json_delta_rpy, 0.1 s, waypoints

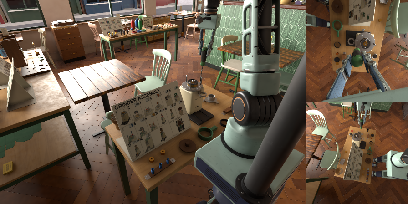R 462 -270 425, 0 1 -100, 94 33 1, 32. Base. Camera -136 486 734, 68 -46 -57, -58 -82 -3

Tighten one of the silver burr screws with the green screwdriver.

{"arm": {"position": {"x": 22.3, "y": -3.5, "z": -0.2}, "rotation": {"roll": 0.0, "pitch": 0.2, "yaw": -0.5}, "grip": 0.00}, "base": {"forward": 0.4, "left": -0.9, "turn_left": 0.0}}
